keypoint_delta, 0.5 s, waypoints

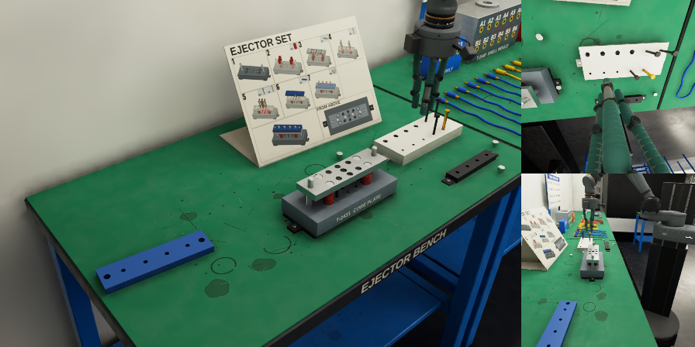R 395 582 1157, 1 100 0, 19 0 98, 26. Base. Camera 722, 0 56 83, 100 0 0

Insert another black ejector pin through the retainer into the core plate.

R559520551499499501500499501 B500500500
